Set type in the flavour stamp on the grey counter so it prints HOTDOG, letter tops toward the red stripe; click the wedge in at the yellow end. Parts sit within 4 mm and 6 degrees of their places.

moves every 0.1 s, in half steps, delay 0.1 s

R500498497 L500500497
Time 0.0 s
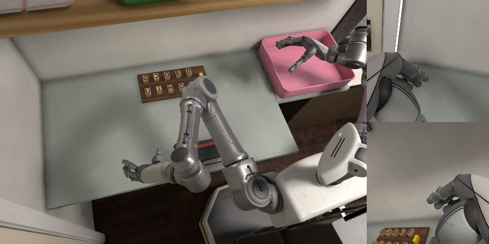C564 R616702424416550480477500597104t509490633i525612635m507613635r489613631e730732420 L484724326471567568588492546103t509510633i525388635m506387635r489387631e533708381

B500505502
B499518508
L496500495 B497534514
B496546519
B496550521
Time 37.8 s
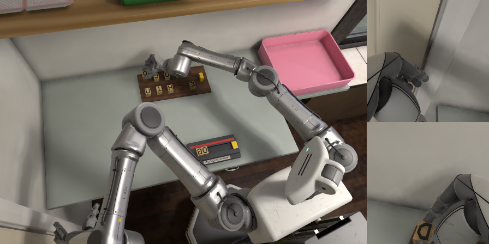C564 R478764442444582487477500597015t515527634i517570635m507547574r489544565e597715402 L437724277466567566585492553103t509510633i525388635m506387635r489387631e487682337

Rt501514497m500500497r500501497
R506498495t501514497m500500497r500501497
R519488479t501514497m500500497r500501498
R536480459t501514497m500501498r500501498
R557474437t501514497m500501498r500502499
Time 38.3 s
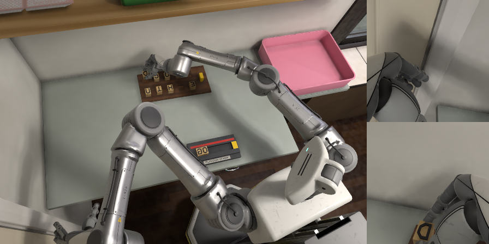C564 R479763439444582487477500597015t515527634i517570635m507548569r489545561e601710404 L437724277466567566585492553103t509510633i525388635m506387635r489387631e487682337

R569478421t501514497
R576480413t501514497
R576486410t501514497
R574488411497498497500t501514497
R576490413t501514497
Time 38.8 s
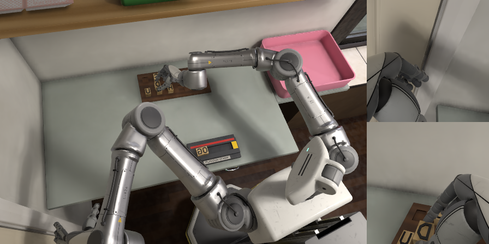C564 R497759419443581487478499597016t515527634i517570635m507549568r489547560e616693409 L437724277466567566585492553103t509510633i525388635m506387635r489387631e487682337

R576492413t501514497
R576494410t501514497
R574496411t501514497
R574498411t501514497
R574500411497498497500t501514497e516470491
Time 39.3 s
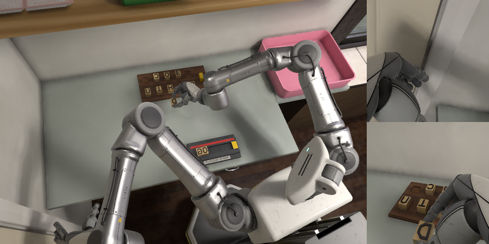C564 R515757398443581487477500597016t515527634i517570635m507549568r489547560e625683409 L437724277466567566585492553103t509510633i525388635m506387635r489387631e487682337

R574502411t501514497
R574504411t501514497
R574504411t501514497
R573506410t501515497
R574510411t501515497e479482481
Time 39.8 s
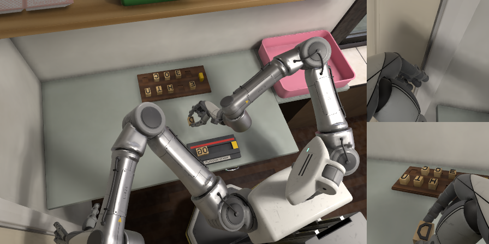C564 R534758375443581486477501597016t515527634i517570635m507549567r489547560e626677406 L437724277466567566585492553103t509510633i525388635m506387635r489387631e487682337

R574514411t501514496e468484477
R571516414t501514496e457492476
R560518426t501514496e454498479
R546518446t501514497
R527512470t501514497
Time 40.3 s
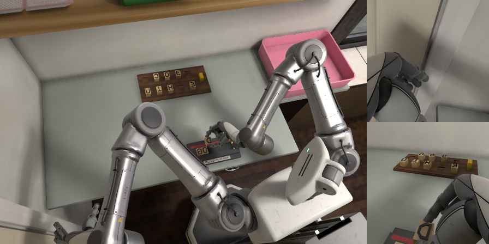C564 R551762355444581485476501597016t515527634i517570635m507549567r489547560e616675400 L437724277466567566585492553103t509510633i525388635m506387635r489387631e487682337

Rt501514497
R503500497499498498500t501515497
Rt501515497
Rt501514497
R502502499t500514496
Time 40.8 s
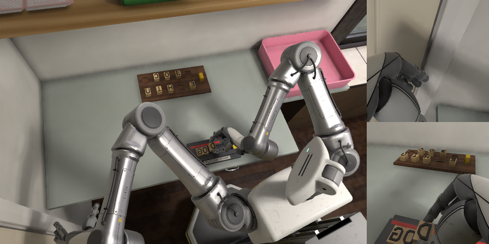C564 R553763353445582485476502597016t515527634i517570635m507549567r489547560e615676399 L437724277466567566585492553103t509510633i525388635m506387635r489387631e487682337

R502516499t500514496
R500530497t500514496
R499532498t500514497
R499524498t500514497
R500518497t500514497
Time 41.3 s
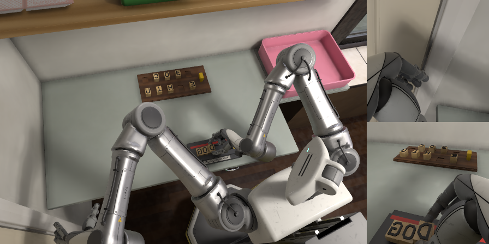C564 R552768353445582484475502597016t515527634i517570635m507549567r489547560e611680400 L437724277466567566585492553103t509510633i525388635m506387635r489387631e487682337

R500514497t500515497
R502510499t500515497
R502504499t500514497
Rt500515496
R502500499t500514496
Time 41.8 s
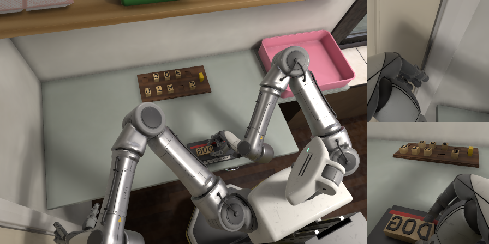C564 R552772353445582484475502597016t515527634i517570635m507549567r489547560e609683400 L437724277466567566585492553103t509510633i525388635m506387635r489387631e487682337

Rt500515496
Rt500514497
Rt500511498i501490498
Rt500504499i500497499
R502498499500500497500t500499500i500501500
hold
Rt500499500
Ri500501500
R504498499t499497500i500503500
R504492499t499494500i500509500m500499504r500499503
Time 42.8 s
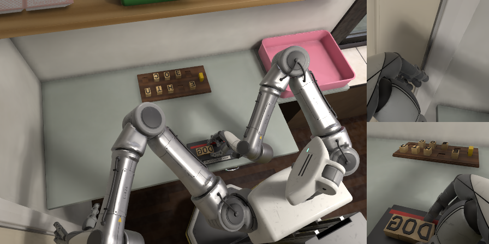C564 R552772353446583485476502597019t514525634i516572635m507548567r489547560e609683400 L437724277466567566585492553103t509510633i525388635m506387635r489387631e487682337

R503482500m500499506r500497506
R502468499t500498500i500505500m499500506r500497507
R498458501m499500507r500498507e527464495
R481458527502500499500t500501500m500500506
R458466556m500499505r500500503
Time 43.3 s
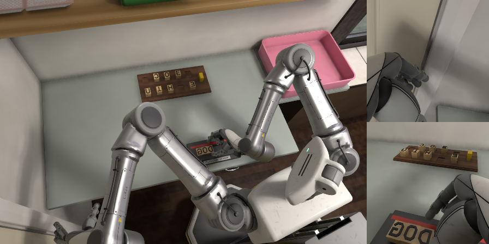C564 R551765353446583485476502597027t514520634i516580635m507547576r489544569e615676400 L437724277466567566585492553103t509510633i525388635m506387635r489387631e487682337

R444476576502500496500m500500502
R439482583502500493500m500500501r500500501
R436484585504500492500m500500501
R435488584504502492500e512508511
R435490584502502493500e501512507
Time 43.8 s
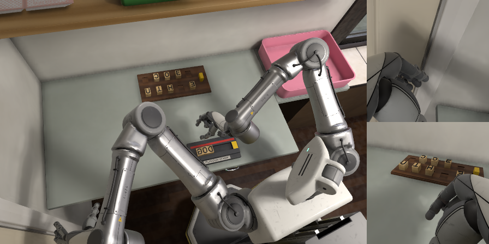C564 R536760373451586487476501597027t514520634i516580635m507547580r489544571e623677404 L437724277466567566585492553103t509510633i525388635m506387635r489387631e487682337

R435494584502500493500e494518508
R436498585503500495500e485524507
R436502585505500493500
R436504585505500493500
R436506582502502493500
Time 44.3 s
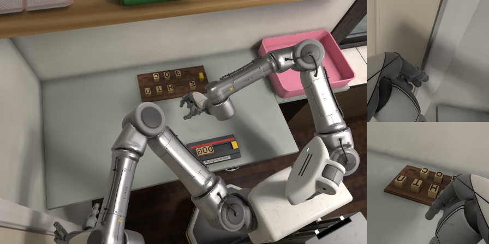C564 R520760393457589489476501597027t514521634i516580635m507547580r489544571e621680405 L437724277466567566585492553103t509510633i525388635m506387635r489387631e487682337

R437510584502502493500
R436512582503500495500
R436516582505500493500
R438518578505502493500
R449522567
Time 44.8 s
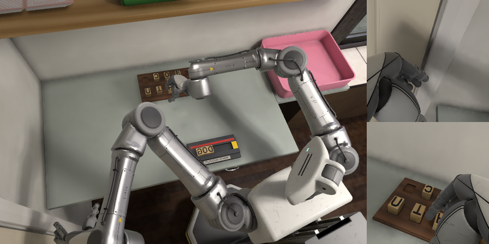C564 R503763415464593490477501597027t514521634i516580635m507547580r489544571e611691405 L437724277466567566585492553103t509510633i525388635m506387635r489387631e487682337

R463522546503500497500
R482514525503500500500
R495504507
hold
hold
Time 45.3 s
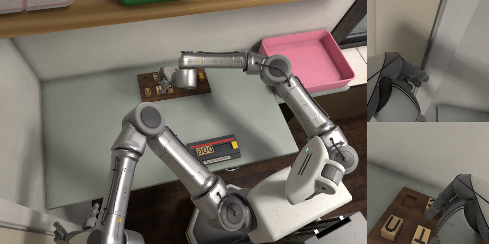C564 R495767426467594492477500597027t514521634i516580635m507547580r489544571e603700403 L437724277466567566585492553103t509510633i525388635m506387635r489387631e487682337

R500512503
R499524508
R501530507
R503526503t500501500i500498500
R503518497t501505500i500495500
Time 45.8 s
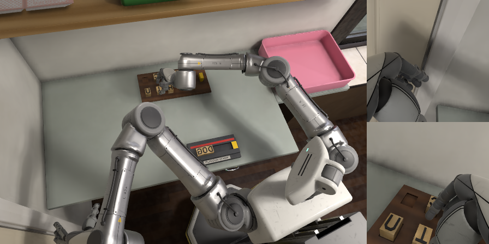C564 R494771427467594492477500597027t514521634i516580635m507547580r489544571e602703404 L437724277466567566585492553103t509510633i525388635m506387635r489387631e487682337

R503508497
Ri500495500
Rt501503500i500495500
Rt501503500i500495500
R503498497t501503500i500495500
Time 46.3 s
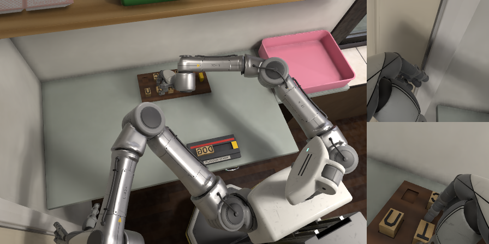C564 R494774427466594492477500597018t515526634i517573636m507547580r489544571e602704404 L437724277466567566585492553103t509510633i525388635m506387635r489387631e487682337

Rt500499500i500499500
R503496497t500505499i500494498m500500499r500500499
R502490499t500511498i501489497m500500497r500500497
R503478500t501515497i502487496m500500496
R504454499t501514497r500500497
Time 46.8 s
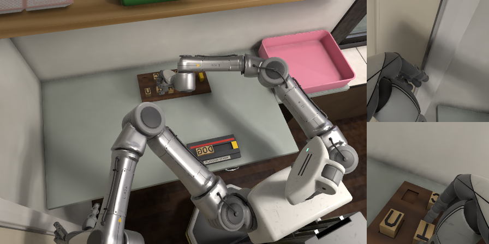C564 R494772427466594492477500597015t515527634i517571635m507547577r489544569e602703403 L437724277466567566585492553103t509510633i525388635m506387635r489387631e487682337

R503438497t501514497i502486497m500500497r500500497
R503452497t501514497m500500497r500500497
Rt501514496m500500497r500500497
Rt501515496m500500497r500501497
Rt501514497m500500497r500501497
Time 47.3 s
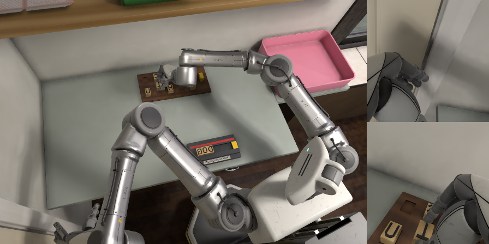C564 R494764427466594492477500597015t515528634i517571636m507547573r489544564e603699403 L437724277466567566585492553103t509510633i525388635m506387635r489387631e487682337

Rt501514497i502486496m500500497r500501497
Rt501514497m500500497r500501498
R504496499t501514497m500501497
Rt501514497r500501499
Rt501514497m500501499r500501499
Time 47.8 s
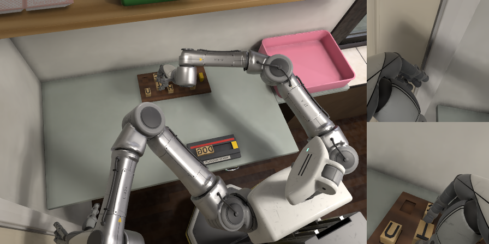C564 R494764427466594492477500597015t515528634i517571636m507548568r489545561e603699403 L437724277466567566585492553103t509510633i525388635m506387635r489387631e487682337

Rt501514497
Rt501514497
Rt501514497
R506492495499506498500t501514497
R512482487496514498500t501514497
R520474478492524499500t501514497
R527474472490532501500t501514497
R531478469489538499500t501514497
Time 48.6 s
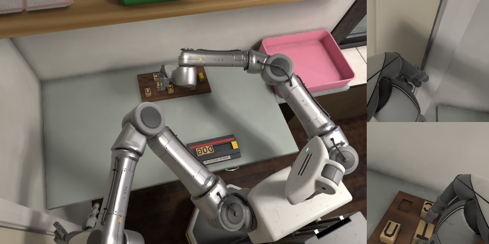C564 R496761425466594492486503599015t515528634i517571636m507548568r489546560e603696402 L437724277466567566585492553103t509510633i525388635m506387635r489387631e487682337

R530482467489540499500t501514497
R529484466487538500500t501514497
R531486466487538500500t501514497
R531486466487538500500t501514497
R531488466488540502500t501514496
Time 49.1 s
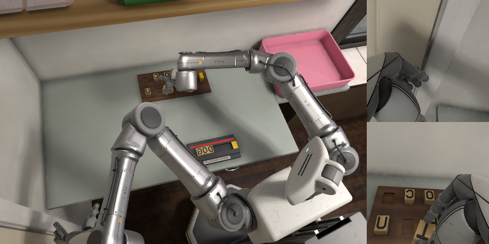C564 R503757417463593495520513597015t515528634i517571636m507548568r489546560e602690399 L437724277466567566585492553103t509510633i525388635m506387635r489387631e487682337

R531488466488540502500t501514496
R530488464490540503500t501514497
R530490464491540502500t501514497
R532492463493540504500t501514497
R532492463493540504500t501514497
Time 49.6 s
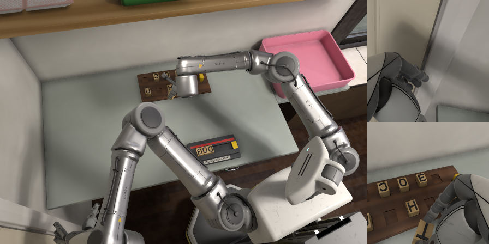C564 R510754409459591500551523583015t515528634i517571636m507548568r489546560e601686396 L437724277466567566585492553103t509510633i525388635m506387635r489387631e487682337

R531492466494540505500t501514497
R530492464494540505500t501514497
R532494463495540504500t501514497
R532494463494540502500t501514497e490492488
R532496463497540503500t501514497
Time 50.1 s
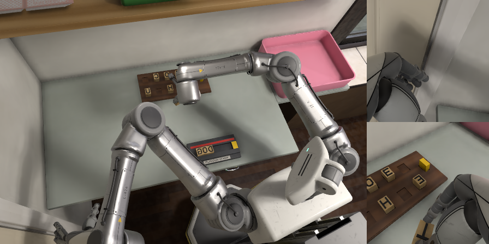C564 R517752400457589511575529559015t515528634i517571636m507548568r489546560e601684395 L437724277466567566585492553103t509510633i525388635m506387635r489387631e487682337

R529494463497542503500t501514497
R530496461498542501500t501514497
R529498463498540501500t501514497
R529500463498540501500t501514497
R529498463499542498500t501514496
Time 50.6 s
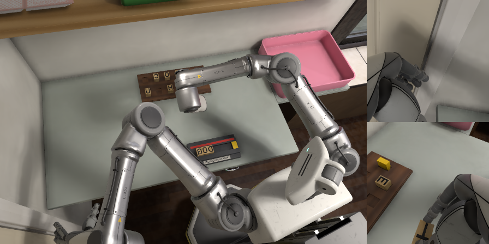C564 R525752391462589526591532525015t515528634i517571636m507548568r489546560e599682392 L437724277466567566585492553103t509510633i525388635m506387635r489387631e487682337

R529498463499542498500
R529500463499540496500
R527500464499540496500
R527502464499540496500e486490480
R529502466499540496500e488488479
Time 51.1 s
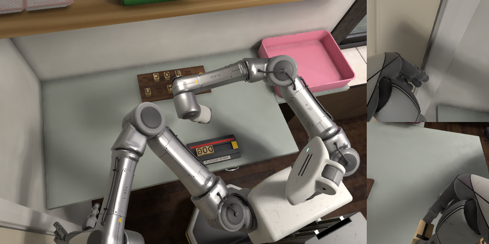C564 R533752382475589537595530490015t515528634i517571636m507548568r489546560e596681389 L437724277466567566585492553103t509510633i525388635m506387635r489387631e487682337

R529502466498540494500e490498488
R527502467496540493500
R525504468496540493500
R525506468495540494500
R527506467494540492500
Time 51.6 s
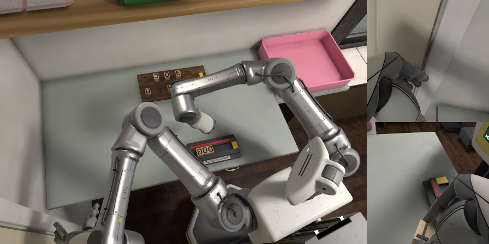C564 R539753375493591542588526460015t515528634i517571636m507548568r489546560e595681387 L437724277466567566585492553103t509510633i525388635m506387635r489387631e487682337

R528506468494540492500
R527508470494540492500
R527508470492540494500
R527508470491538492500
R527508470491538492500
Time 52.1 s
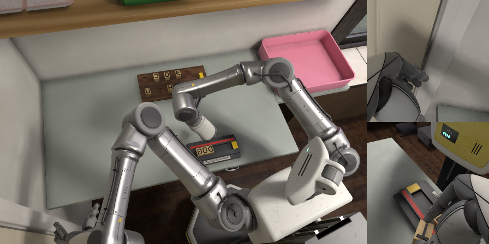C564 R546755366513592536570518430015t515528634i517571636m507548568r489546560e596685391 L437724277466567566585492553103t509510633i525388635m506387635r489387631e487682337

R527510472489540493500
R527512472488540495500
R529514473488538495500
R529516473488538495500
R526518475489536496500e532534538
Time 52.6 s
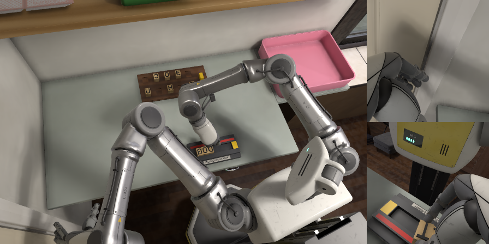C564 R553758359529594521543507410015t515528634i517571636m507548568r489546560e601689398 L437724277466567566585492553103t509510633i525388635m506387635r489387631e487682337

R522520479490530498500
R514516486492520499500
R508510494
hold
hold
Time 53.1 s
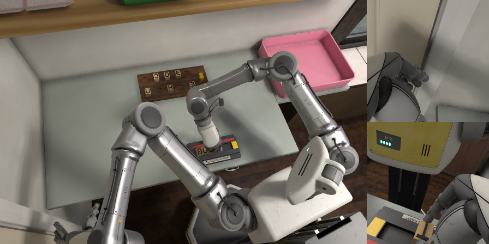C564 R558762354534594507522500402015t515528634i517571636m507548568r489546560e607695404 L437724277466567566585492553103t509510633i525388635m506387635r489387631e487682337

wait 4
R503500500
hold
hold
hold
R502514496
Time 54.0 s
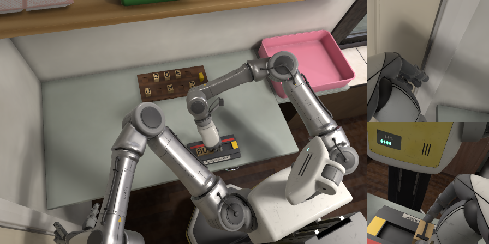C564 R557763354534594507522499402015t515528634i517571636m507548568r489546560e607695404 L437724277466567566585492553103t509510633i525388635m506387635r489387631e487682337

R502530496498500501500
R500532497
R499524498
R499518496500500500500
R500514497
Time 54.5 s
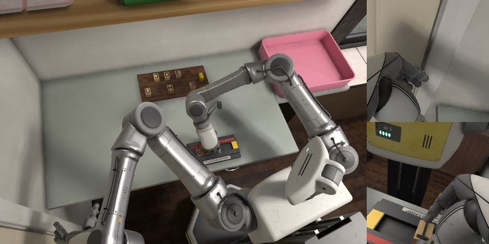C564 R557769353534594506522499403015t515528634i517571636m507548568r489546560e606699405 L437724277466567566585492553103t509510633i525388635m506387635r489387631e487682337

R502510499
R502506499
hold
hold
Rt502510498i501490497
R504498499500500503500t500504499i500496499
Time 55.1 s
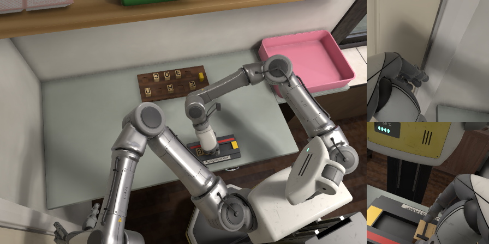C564 R557771353534594506522499402015t515528634i517571636m507548568r489546560e605701405 L437724277466567566585492553103t509510633i525388635m506387635r489387631e487682337

Rt500499500i500501500
hold
Rt500499500i500501500
R502498499
R502492499t499497500i500503500
R502482499t499494500i500508500m500499504r500499503
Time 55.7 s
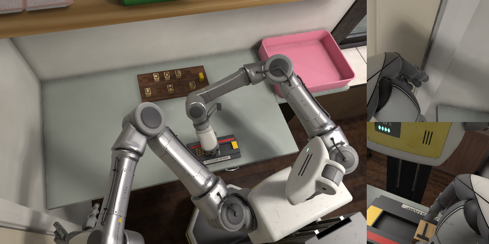C564 R557771353533594506522499402019t514526634i517573636m507548568r489546560e605700405 L437724277466567566585492553103t509510633i525388635m506387635r489387631e487682337

R503468500t499494500m500499507r500498506
R504460499m500498508r500497507
R503470497t500499500m500500507r500498507
Rt500501500m500500505
Rr500500503
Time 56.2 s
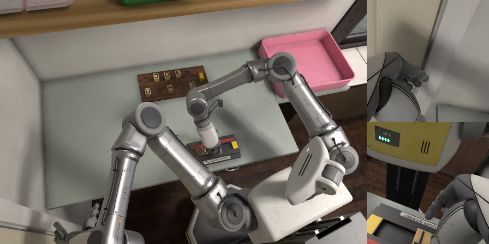C564 R557764353533594506522499402028t514520634i517581636m507547578r489543570e607697405 L437724277466567566585492553103t509510633i525388635m506387635r489387631e487682337

hold
R501496502500498500500m500500501
R495486512506486500500
R488476523510474499500r500500501
R483474530513466503500
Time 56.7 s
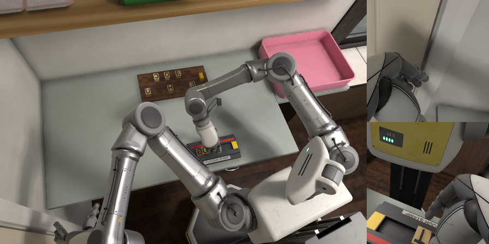C564 R556763355532594510528501404027t514521634i517581636m507547580r489543571e605696404 L438724277466567566585492553103t509510633i525388635m506387635r489387631e487682337

R483480533511462504500
R483484535512460505500
R483486535512460505500
R483486535511460507500
R483486535511460507500
